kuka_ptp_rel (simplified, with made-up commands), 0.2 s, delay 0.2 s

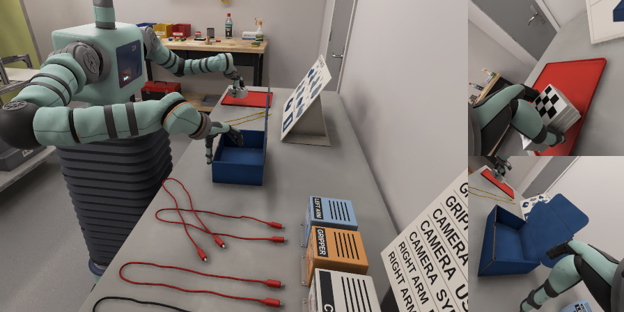R joints 22 82 -17 108 117 -49 -16, 477 -316 152, 18 19 -97, 67 69 26, 81, tips 13 -11 103, 17 89 104, 4 90 105. L joints 14 56 -7 115 68 -131 131, 426 457 59, 1 2 -100, -43 -90 -2, 51, tips 12 -5 105, 18 -68 105, 3 -69 105. Torso joints 271. Base. Camera 588 -986 532, -11 86 -50, 99 13 1

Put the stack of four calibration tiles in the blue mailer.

R: PTP_REL {A1 -0.11, A2 0.05, A3 0.08, A4 0.04, A5 0.04, A6 0.04, A7 -0.05}
L: PTP_REL {A1 5.33, A2 -4.59, A3 -5.12, A4 2.06, A5 3.87, A6 -8.54, A7 5.29}
L: GRIP(35.6)
